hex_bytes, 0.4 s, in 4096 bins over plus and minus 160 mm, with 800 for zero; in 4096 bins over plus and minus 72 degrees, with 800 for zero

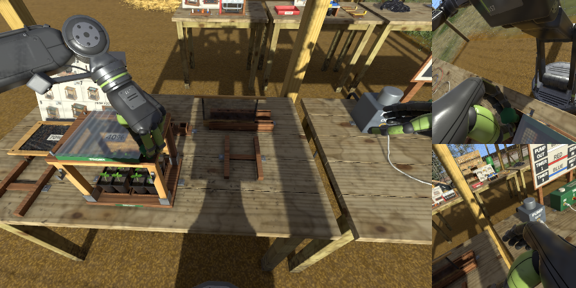R 376 293 339, -55 58 59, 73 0 68, 79, tips 15 0 124, 21 94 125, 4 94 125, -12 93 122, -28 95 107. L -157 335 296, -3 100 3, -80 -4 60, 20, tips 15 -28 124, 23 -65 125, 6 -62 124, -10 -43 56, -22 -42 51. Base. Head 2 48. Camera 609, 0 74 67, 100 0 0

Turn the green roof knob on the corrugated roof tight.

7FD8037FE8008008002DD8008008008008008008008008008008008008008008008007E67F17FB7F4CECF1C800800800800800800800800800800800800800800800800800800800800
